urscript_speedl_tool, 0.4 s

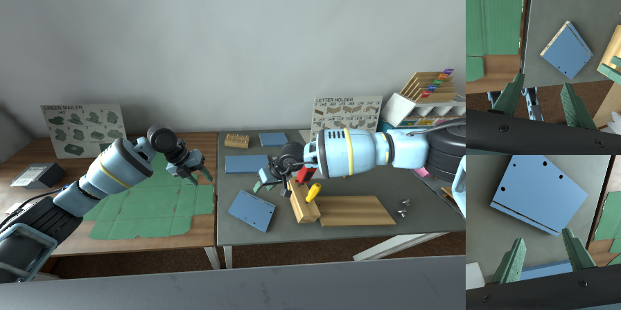R 119 529 347, -28 96 8, -92 -25 -30, 52. L -110 459 334, 42 90 -4, 91 -42 1, 52. Base. Head -3 45. Camera 1425, 0 70 71, 100 0 0

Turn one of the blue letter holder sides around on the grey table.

speedl(in_tool([0.108, -0.051, 0.075, -0.05, -0.14, 1.21]), a=5) # right
rq_move(135) # right
speedl(in_tool([0.047, 0.069, 0.207, 0.11, -0.20, 0.57]), a=5) # left
rq_move(135) # left
set_base([0.000, 0.000, 0.000])
set_head([0.00, 0.00])
